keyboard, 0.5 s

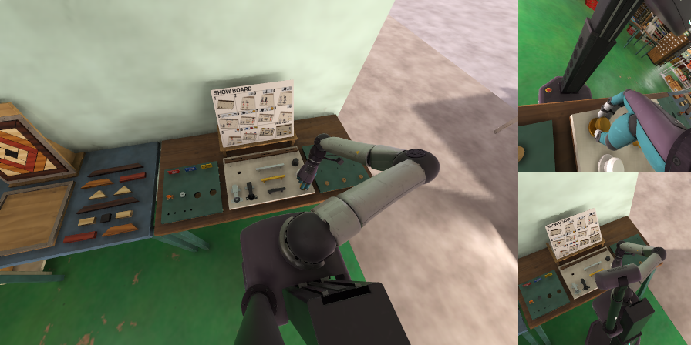R 238 822 399, 0 100 -1, -50 0 -86, 24, tips 14 25 125, 24 63 125, 6 66 125, -10 43 56, -22 42 51. Base. Head -12 60. Camera 1752, 0 87 50, 100 0 0

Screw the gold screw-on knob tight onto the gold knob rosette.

> w2 q47 z10 thumb -1 -19 3 index 0 8 1 middle 0 10 2
